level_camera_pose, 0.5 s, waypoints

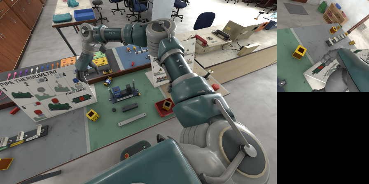R -275 410 367, 0 100 0, -66 0 -75, 71, tips 15 4 124, 24 89 125, 6 90 125, -10 40 66, -21 39 60. Base. Head -24 57. Camera 657, 0 84 54, 100 0 0
R431602342500600500434500425071t500500500i500500500m500500500r500500500l500500500 B500500500 E500500

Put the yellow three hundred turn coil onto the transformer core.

R432602342500600500434500425071m500501500 B503510516
